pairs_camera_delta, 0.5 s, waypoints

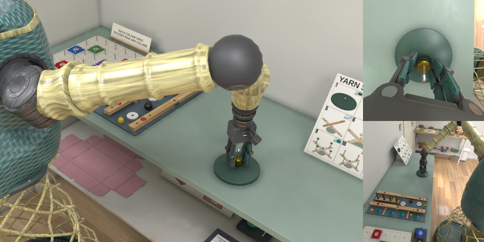R 190 123 1597, -3 80 60, -96 16 -25, 40. Base. Camera 1109, 2 -80 -60

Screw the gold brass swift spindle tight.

position x=+0 y=+1 z=+0 rotation rx=+1.9 ry=-47.0 rz=-35.2 | base forward=+0 left=+0 turn_left=+0.0
